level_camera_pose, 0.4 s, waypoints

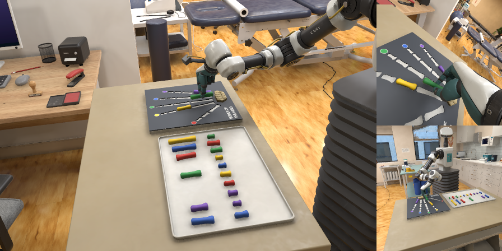R 18 599 1211, -9 100 -2, -23 0 97, 1, tips 16 35 124, 16 57 125, 7 45 63, -10 43 56, -22 41 50. Base. Camera 1458, -3 52 85, 100 6 0
R505650553491600498477500597001t500500500i500500500m500500500r500500500l500500500 B500500500

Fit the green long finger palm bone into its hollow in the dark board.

R505654558491600499489500599000t502511497i502490497r500499501l501499501
